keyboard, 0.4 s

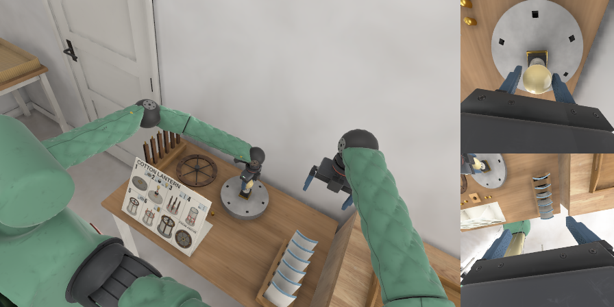R 358 632 449, 0 100 0, 87 0 -50, 110. L 216 1084 812, 0 100 0, 66 0 75, 60. Base. Camera 1981, 8 73 68, 99 -11 0

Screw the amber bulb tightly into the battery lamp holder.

L> a1 q7
